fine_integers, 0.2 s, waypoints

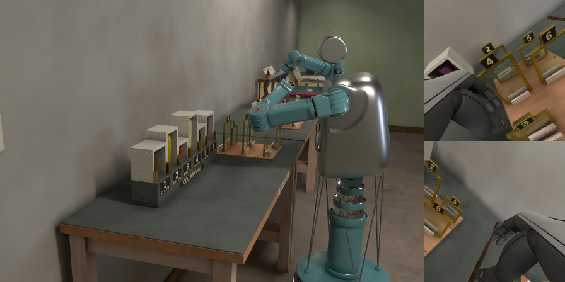R 445 -336 264, 0 0 -100, 100 -1 0, 56, tips 14 11 124, 21 82 126, 4 82 126. L 433 -11 147, -1 -11 -99, -99 -11 2, 21, tips 14 -29 125, 21 -64 125, 4 -64 125. Base. Camera -24 2070 612, 31 -92 -25, -94 -33 1
44486,-33593,26378,-22369,-22041,59,5580,1435,1106,12426,2114,8178,12560,435,8195,12562,43310,-1068,14747,22740,-20355,980,2065,1448,-2859,12454,2091,-6420,12529,407,-6429,12511,0,0,0

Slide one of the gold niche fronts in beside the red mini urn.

44487,-33587,26388,-22367,-22043,51,5613,1456,1115,12429,2110,8195,12561,430,8259,12557,42019,-3227,13937,22635,-21543,171,2098,1463,-2891,12374,2088,-6425,12527,404,-6423,12515,0,4,0
